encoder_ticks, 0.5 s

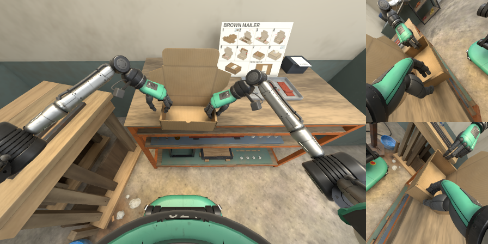R joints 41 34 -29 92 74 -86 -61, 503 -155 47, 7 -5 -100, 2 100 -5, 6, tips 16 48 124, 24 70 125, 6 69 124, -11 43 55, -22 42 50. L joints 60 40 -53 93 89 -76 -52, 502 102 91, 4 1 -100, 2 100 1, 32, tips 15 -23 125, 24 -70 125, 6 -70 125, -10 -41 66, -21 -39 60. Torso joints 233. Base. Head 0 46. Camera 135 1 495, 59 0 -81, 0 -100 0
2514,2439,1718,3098,2884,1068,1356,6,16,48,124,24,70,125,6,69,124,-11,43,55,-22,42,50,2736,2508,1446,3101,3064,1180,1451,32,15,-23,125,24,-70,125,6,-70,125,-10,-41,66,-21,-39,60,233,0,0,2048,2048,2572

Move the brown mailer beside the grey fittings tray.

2516,2432,1708,3072,2880,1064,1352,0,16,58,121,24,69,125,6,68,124,-11,43,55,-22,42,51,2711,2485,1417,3063,3017,1208,1430,32,15,-23,124,24,-70,125,6,-70,125,-10,-41,66,-21,-39,60,232,0,0,2048,2050,2572
